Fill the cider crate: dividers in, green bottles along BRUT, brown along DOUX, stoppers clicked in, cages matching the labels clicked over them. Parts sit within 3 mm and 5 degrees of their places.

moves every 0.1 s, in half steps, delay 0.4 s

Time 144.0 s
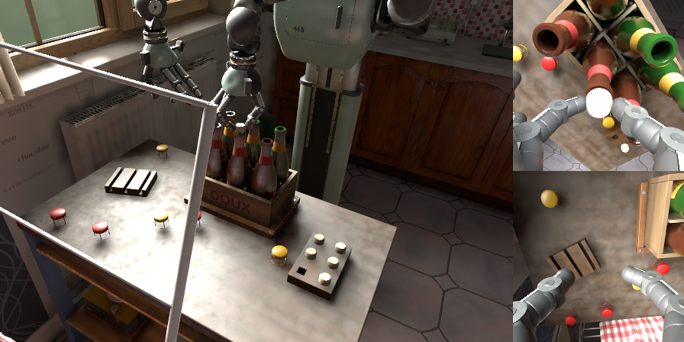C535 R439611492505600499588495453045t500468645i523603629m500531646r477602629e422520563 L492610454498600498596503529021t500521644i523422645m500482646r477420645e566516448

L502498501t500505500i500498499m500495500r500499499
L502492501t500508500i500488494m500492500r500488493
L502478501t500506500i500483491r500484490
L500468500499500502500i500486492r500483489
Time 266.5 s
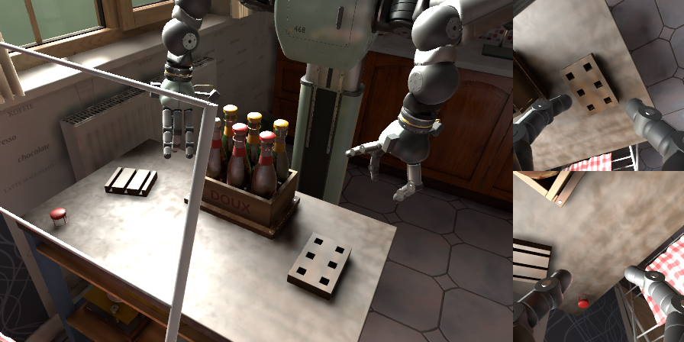C535 R454617442488599487528491404051t500465645i523602629m500533647r477600632e445517519 L570613401494599508546510412051t500535645i523399631m500467647r477397629e632522439

R409548493495488513500e477558505
R407548493495486513500
R408546491496486511500e487554500
R405546492496488511500
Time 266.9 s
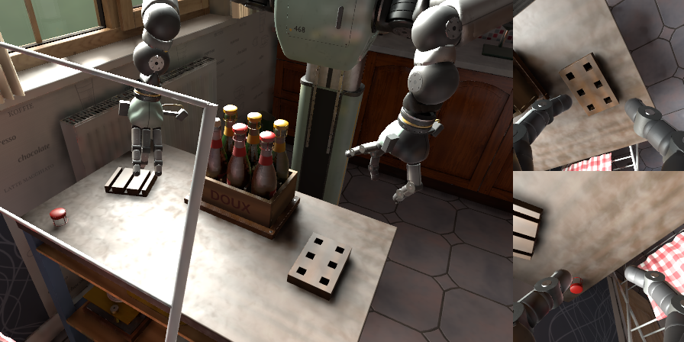C535 R431629439480597484540494409051t500465645i523602629m500533647r477600632e439527519 L570614401494599508546510412051t500535645i523399631m500467647r477397629e632522439

R407546493494488511500
R409544493494488511500e494560498
R407546493494490511500e504564489
R409548493494490511500e512568483
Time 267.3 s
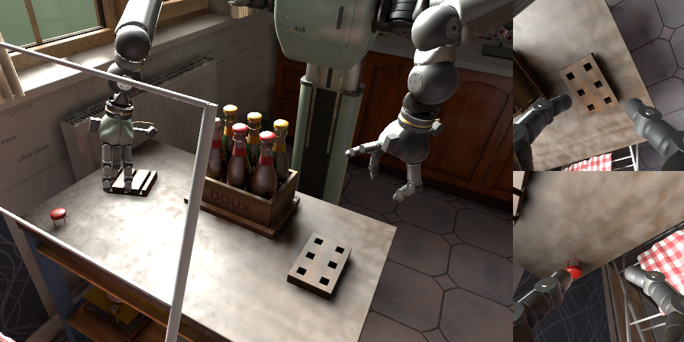C535 R414638437475595480549495413051t500465645i523602629m500533647r477600632e435539520 L570613402494599508546510412051t500535645i523399631m500467647r477397629e632522439

R420550491494488511500e520572479
R432550495495490509500e529572476
R455544497494492506500
R477536498494492506500
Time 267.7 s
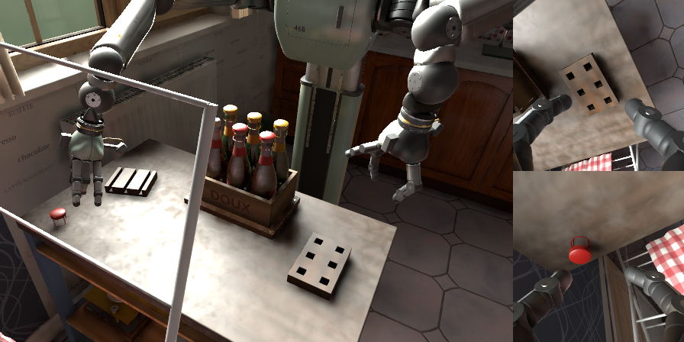C535 R390650435469591474557497418051t500465645i523602629m500533647r477600632e434550520 L570614402494600508546510412051t500535645i523399631m500467647r477397629e632522439

R494518500
hold
R504496501
hold
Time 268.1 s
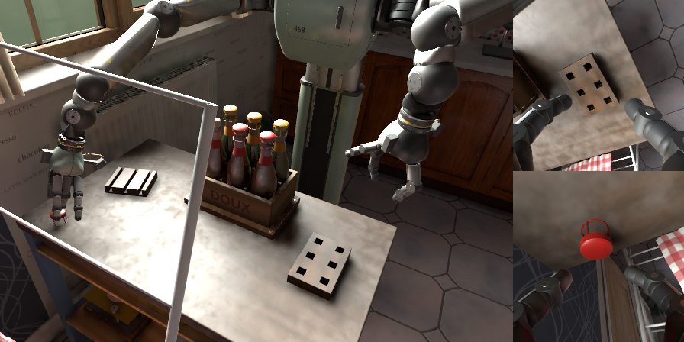C535 R377661434466589469563497423051t500465645i523602629m500533647r477600632e438564516 L570614401495599508546510412051t500535645i523399631m500467647r477397629e632522439

hold
hold
R504498506
R504496506
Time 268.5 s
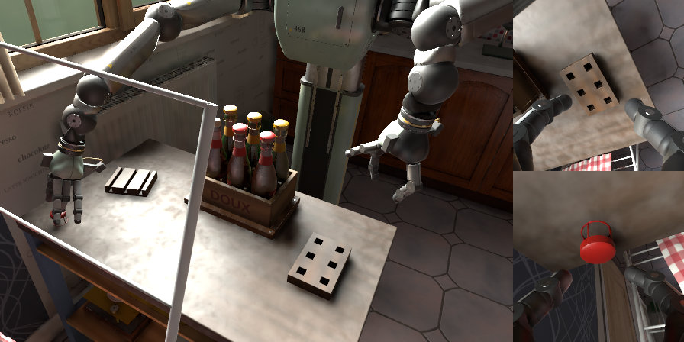C535 R376662433465588468564497423051t500465645i523602629m500533647r477600632e438567516 L570613402494599508546510412051t500535645i523399631m500467647r477397629e632522439

hold
hold
R503498503
hold
R504506506t500503500m500497500r500503497
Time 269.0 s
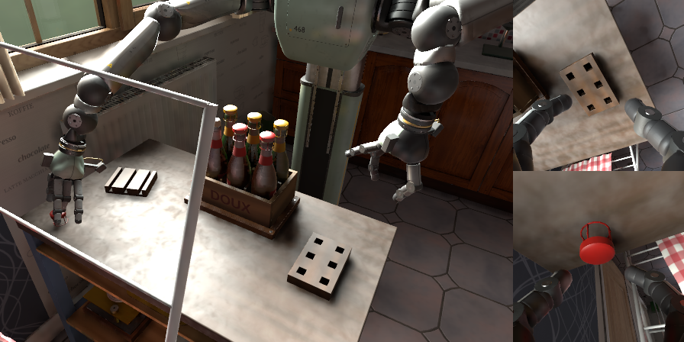C535 R377662433465588467564497423051t500465645i523602629m500533647r477600632e438566516 L570614402494599508546510412051t500535645i523399631m500467647r477397629e632522439

R504518506t500507500m500493500
R504528506t500510500m500495500
R505530504t500505500m500495500
R502522505t500505500m500495500
R502510505t500502500m500497500
Rt500505499i500498502m500493498r500502498
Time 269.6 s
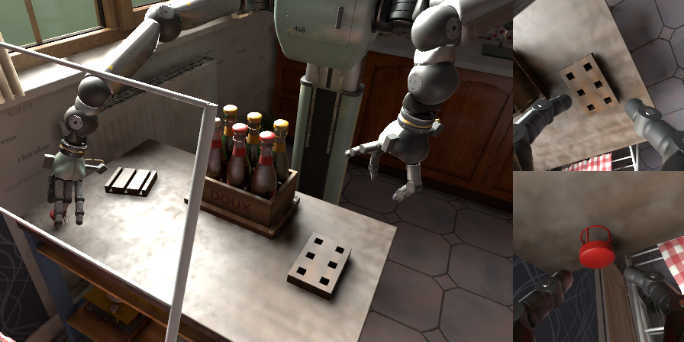C535 R377664433465588467564497423047t500467645i523602629m500531647r477599632e439568516 L570614402494599508546510412051t500535645i523399631m500467647r477397629e632522439

Rt500509498i500495504m500488497r500499501
Rt500510497i500494505m500486496r500495504
Rt500510497i500494505r500494505
Ri500494505m500487496r500494505
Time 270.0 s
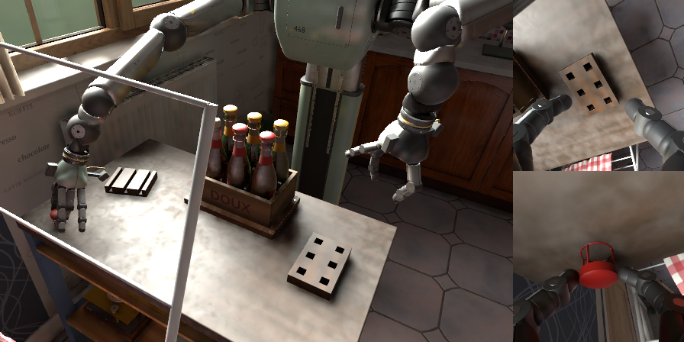C535 R377669433465588467564497423035t500473645i523602629m500526647r477599632e442573514 L570614401494599508546510412051t500535645i523399631m500467647r477397629e632522439

Ri500493505r500495504
Ri500493504
Ri500493504
Ri500493504r500499501
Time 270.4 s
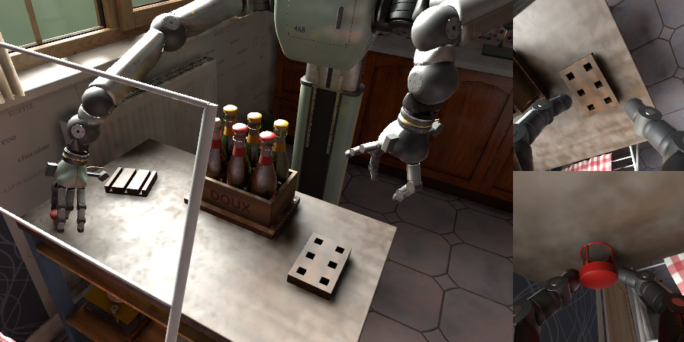C535 R377669433465588467564497423032t500474645i523597634m500524646r477595636e442573514 L570614402494599508546510412051t500535645i523399631m500467647r477397629e632522439

Ri500493504
Ri500493504
Ri500493503
hold
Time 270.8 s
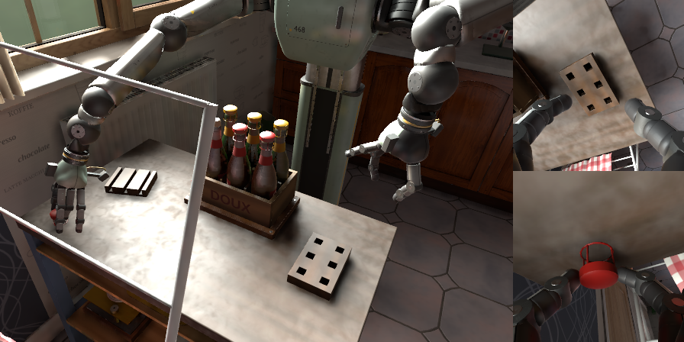C535 R377669433465588467564497423032t500475645i523588639m500524646r477589640e442573514 L570614402494599508546510412051t500535645i523399631m500467647r477397629e632522439

hold
R506478506502502501500
R512456508502504501500
R531436515500508500500
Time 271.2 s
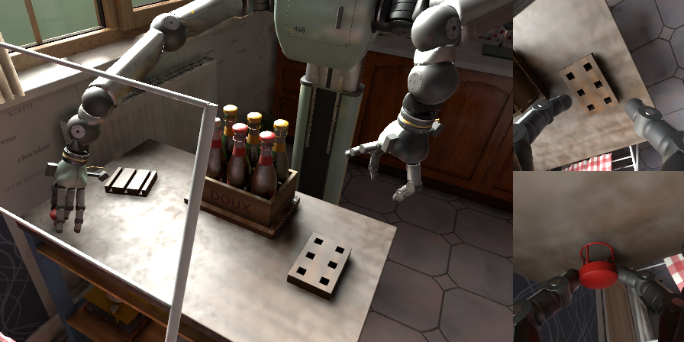C535 R377669433465588467564497423032t500475645i523581644m500524646r477589640e442573514 L570614402494599508546510412051t500535645i523399631m500467647r477397629e632522439

R554430521500512500500
R570428525500512500500
R582432525501512498500e477438528 Le491500497
R590436527501512498500
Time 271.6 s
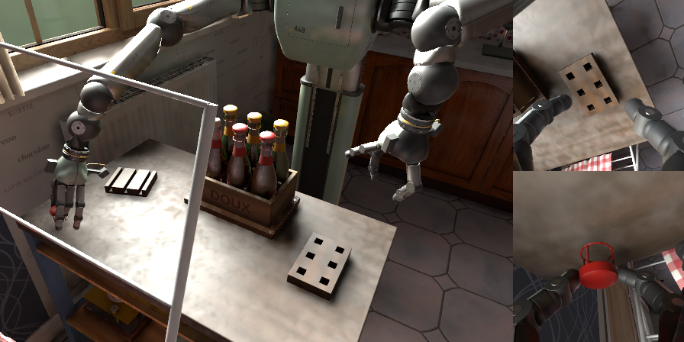C535 R378665434464588469563498423032t500475645i523578645m500524646r477589640e438568516 L570614401494599508546510412051t500535645i523399631m500467647r477397629e632522439

R592436528501514498500
R589438529503514499500
R588436527503514499500
R588436527501516498500e513462488
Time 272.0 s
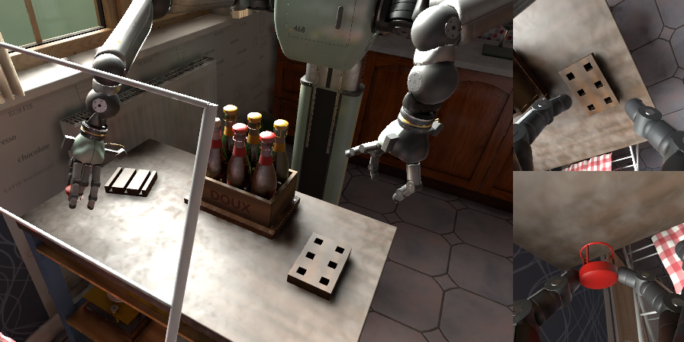C535 R392651438462588471556497417032t500475645i523578645m500524646r477589640e429553526 L570613402495599508546510412051t500535645i523399631m500467647r477397629e632522439

R588436527501516498500e519456481
R588436527503516499500e531442473
R588434527503516499500e544422467
R586434526502516501500e556410467
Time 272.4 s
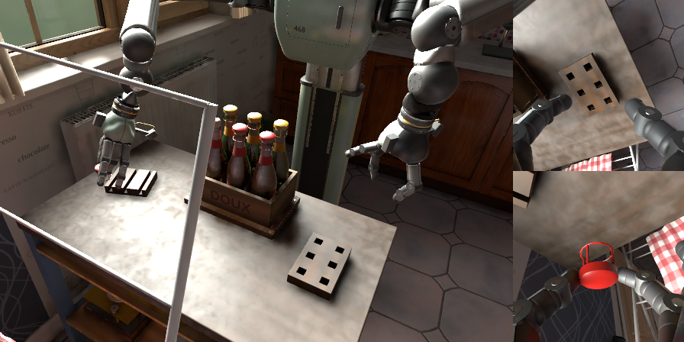C535 R411637444460588475548497412032t500475645i523578645m500524646r477589640e428543529 L570614402495599508546510412051t500535645i523399631m500467647r477397629e632522439

R586434526502516501500e566406470
R587436529503516499500e573408473
R589440529501516498500e578412479
R591444530501516498500e583420482
